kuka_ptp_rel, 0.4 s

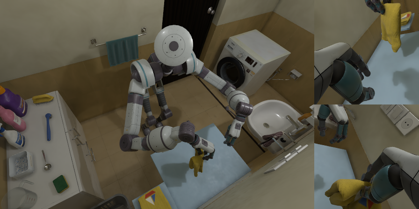R joints 88 33 -31 113 57 -90 2, 757 -101 1088, 23 -1 -97, 67 73 15, 0, tips 22 44 154, 34 63 155, 5 64 155. L joints 77 45 -30 112 71 -75 0, 737 163 997, 11 -15 -98, -69 70 -18, 31, tips 22 -32 153, 30 -84 154, 6 -84 154. Torso joints 384. Base. Camera 864 -553 2055, -48 32 -82, 48 88 6

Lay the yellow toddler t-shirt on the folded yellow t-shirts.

R: PTP_REL {A1 1.56, A2 2.41, A3 1.61, A4 -4.49, A5 10.90, A6 -0.18, A7 -16.92}
L: PTP_REL {A1 -1.45, A2 -0.48, A3 0.99, A4 -0.58, A5 1.40, A6 2.84, A7 -3.09}
L: GRIP(31.0)
